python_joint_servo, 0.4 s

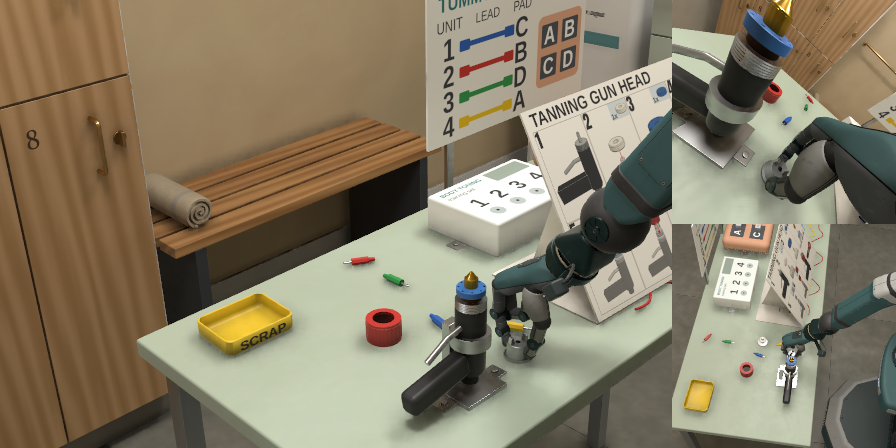R joints -7 9 137 -3 4, 488 69 21, 0 4 -100, 100 6 0, 12, tips 15 27 124, 16 63 125, 7 44 63. Torso joints 488. Camera -244 815 704, 75 -49 -44, -57 -82 -5
arm.servo_j([-0.120, 0.155, 2.392, -0.050, 0.070])
arm.gripper.move(0.012)
arm.move_thumb(0.015, 0.027, 0.124)
arm.move_index(0.016, 0.063, 0.125)
arm.move_middle(0.007, 0.044, 0.063)
torso.move(0.488)

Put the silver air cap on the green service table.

arm.servo_j([-0.121, 0.155, 2.393, -0.051, 0.070])
arm.gripper.move(0.020)
arm.move_thumb(0.015, 0.019, 0.124)
arm.move_index(0.016, 0.071, 0.125)
arm.move_middle(0.007, 0.044, 0.064)
